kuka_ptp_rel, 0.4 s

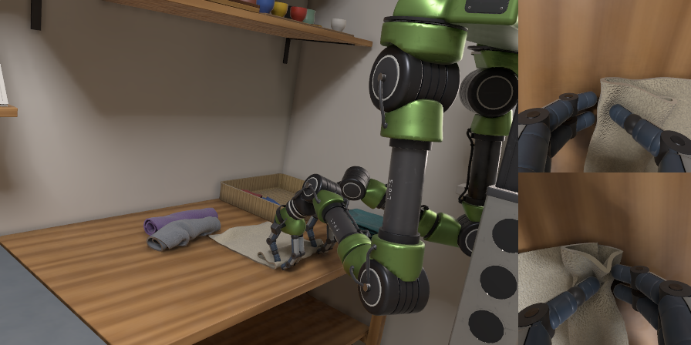R joints -30 -14 124 -23 -73 -148, 404 -82 21, 6 0 -100, -100 4 -6, 12, tips 0 -14 144, 12 15 146, -12 16 146. L joints -29 -16 125 -23 -72 -147, 399 92 18, 6 0 -100, 100 6 6, 13, tips 0 14 144, 12 -16 147, -12 -17 146. Torso joints 588. Base. Camera -292 1039 533, 63 -74 -23, -73 -67 13

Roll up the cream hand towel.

R: PTP_REL {A1 -0.13, A2 0.01, A3 0.12, A4 -0.08, A5 -0.14, A6 0.07}
R: GRIP(0.0)
R: SET_thumb({thumb_x 0.0, thumb_y 13.7, thumb_z -5.6})
R: SET_index({index_x 0.0, index_y -10.7, index_z -3.9})
R: SET_middle({middle_x 0.0, middle_y -10.2, middle_z -3.4})
L: PTP_REL {A1 -0.03, A2 -0.13, A3 0.08, A4 -0.04, A5 0.06, A6 0.06}
L: GRIP(9.1)
L: SET_thumb({thumb_x 0.0, thumb_y -3.7, thumb_z -0.2})
L: SET_index({index_x 0.0, index_y 3.2, index_z 0.1})
L: SET_middle({middle_x 0.0, middle_y 2.3, middle_z 0.1})
